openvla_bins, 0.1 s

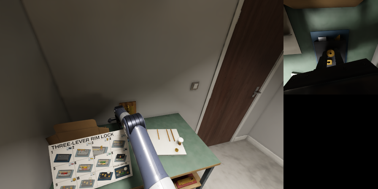R -172 321 915, 0 89 46, -48 -40 78, 25. Base. Camera 776, 0 -88 -47

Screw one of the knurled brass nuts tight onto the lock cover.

128 128 128 128 165 147 32 128 128 128
